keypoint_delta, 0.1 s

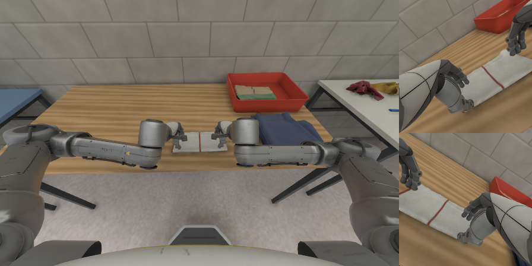R 91 493 385, -14 99 5, -2 -5 100, 41, tips 14 22 134, 25 79 136, 7 79 135, -12 80 131. L -90 493 379, 14 99 5, -3 5 -100, 42, tips 14 -22 134, 25 -80 135, 6 -80 135, -11 -81 131. Base. Head 0 49. Camera 566, 0 75 66, 100 0 0

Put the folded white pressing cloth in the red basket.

R500505500500500496500499505t500500500i500500500m500500500r500500500 L500505499500500496500499505t500500500i500500500m500500500r500500500 B500500500
